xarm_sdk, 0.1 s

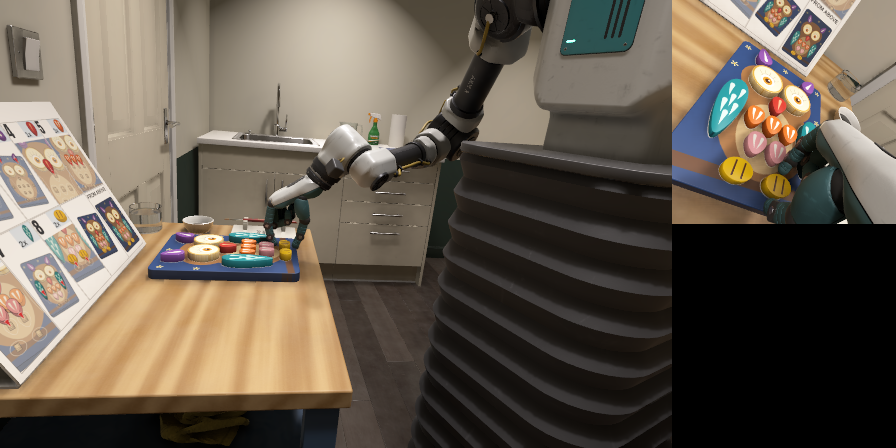R 294 -396 36, 1 0 -100, 87 -49 1, 16, tips 15 25 125, 15 68 126, 7 45 63, -10 42 56, -22 42 51. Base. Camera 595 309 305, -49 -83 -28, -87 48 9
arm.set_servo_cartesian([293.6, -395.8, 35.8, 179.6, -0.2, 60.4])
arm.set_gripper_position(145)
arm.move_thumb(15.0, 25.2, 125.0)
arm.move_index(15.5, 68.2, 125.6)
arm.move_middle(6.6, 45.0, 62.6)
arm.move_ring(-9.7, 41.6, 56.3)
arm.move_little(-21.9, 41.9, 50.9)
base.move(0.0, 0.0, 0.0)

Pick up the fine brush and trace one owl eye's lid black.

arm.set_servo_cartesian([293.9, -396.5, 52.9, 179.6, -0.2, 60.5])
arm.set_gripper_position(158)
arm.move_thumb(15.0, 23.2, 125.0)
arm.move_index(15.5, 68.1, 125.6)
arm.move_middle(6.6, 45.0, 63.6)
arm.move_ring(-9.8, 41.4, 56.2)
arm.move_little(-21.6, 41.9, 50.8)
